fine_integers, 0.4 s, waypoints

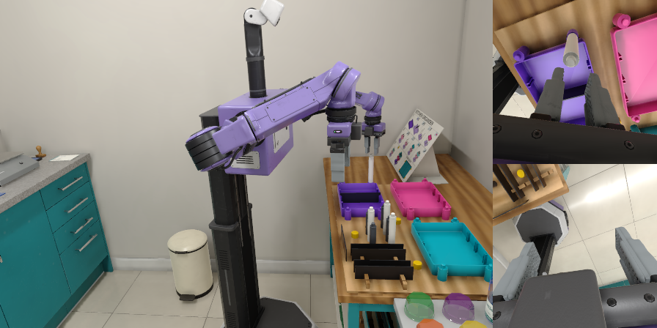R 399 -399 1217, 0 1 -100, 0 -100 -1, 94. L 425 338 1023, 0 0 -100, 96 -28 0, 28. Base. Camera 521 -1258 1550, -37 87 -33, 93 37 -9
39898,-39932,121748,-31365,-40,7,9400,42486,33769,102315,-25116,-18833,-43,2773,0,0,0

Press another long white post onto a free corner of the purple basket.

39977,-40003,121675,-31357,-40,17,9400,45860,17949,101419,-25107,-18811,-11,2773,-3,0,0
